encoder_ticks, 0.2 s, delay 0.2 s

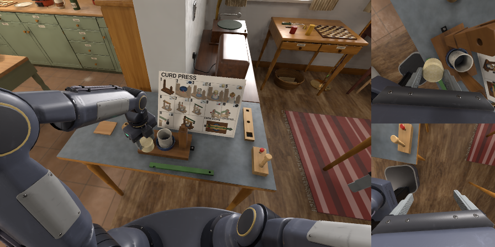R joints 36 -17 -24 101 -17 77 -59, 138 -519 282, 0 0 -100, 0 -100 0, 103. L joints -35 27 -19 106 -13 56 70, 417 113 167, 0 1 -100, 70 -71 0, 55. Torso joints 502. Base. Head -6 50. Camera 47 -9 711, 63 -7 -77, -11 -99 0
2456,1856,1773,3200,1852,2923,1381,103,1646,2351,1828,3253,1899,2681,2844,55,502,0,0,2048,1979,2622

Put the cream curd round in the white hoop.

2456,1856,1773,3200,1853,2923,1381,103,1647,2506,1858,3069,1940,2722,2870,52,502,0,0,2048,1979,2622
